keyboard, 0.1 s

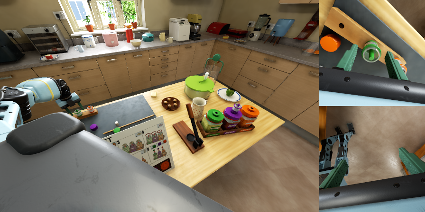R 519 271 -69, -10 97 -21, 90 0 -44, 110. L -577 543 511, 0 100 1, 63 0 78, 60. Base. Head 26 44. Camera 622, 0 70 72, 100 0 0

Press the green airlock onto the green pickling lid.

-
